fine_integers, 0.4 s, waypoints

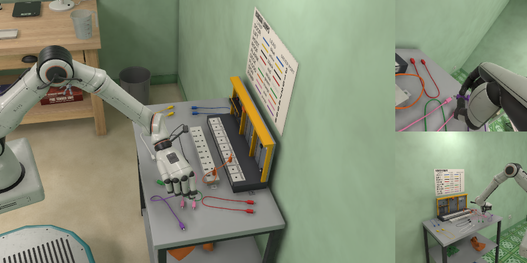R 649 -312 851, 7 -33 -94, 1 -95 33, 0, tips 23 52 154, 26 79 157, 9 64 89, -14 61 79, -31 60 72. Base. Camera 181 -1205 2033, 37 66 -65, 89 -45 4
64900,-31201,85132,28075,317,956,0,2334,5190,15388,2650,7927,15702,926,6400,8884,-1416,6089,7903,-3131,5962,7189,0,0,0

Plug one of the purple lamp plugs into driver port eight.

68948,-28705,86381,26410,6534,-1375,0,2654,6590,14780,2888,6566,14914,927,6343,8958,-1436,6131,7868,-3039,5887,7216,0,0,0
